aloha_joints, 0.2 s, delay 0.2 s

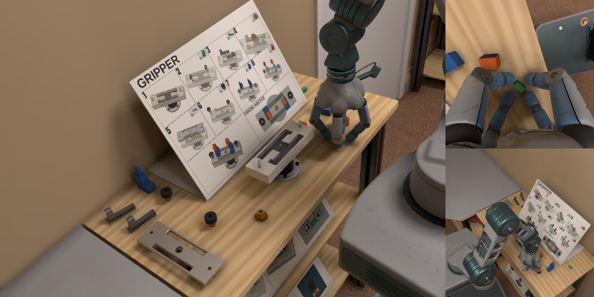R joints 72 -78 20 137 0 22 -114, 377 -128 19, 0 0 -100, -50 87 0, 29, tips 0 -24 157, 23 0 157, 0 24 157, -24 0 157. Torso joints 586. Base. Camera -123 581 722, 62 -46 -64, -68 -72 -14
[1.258, -1.367, 0.356, 2.395, -0.003, 0.392, -1.986, 0.18, 0.000, -0.024, 0.157, 0.023, 0.000, 0.157, 0.000, 0.024, 0.157, -0.024, 0.000, 0.157, 0.586, 0.000, 0.000, 0.000]

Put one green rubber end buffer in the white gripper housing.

[1.257, -1.366, 0.357, 2.395, -0.003, 0.391, -1.980, 0.11, 0.000, -0.019, 0.157, 0.018, 0.000, 0.157, 0.000, 0.019, 0.157, -0.019, 0.000, 0.157, 0.586, 0.000, 0.000, 0.000]
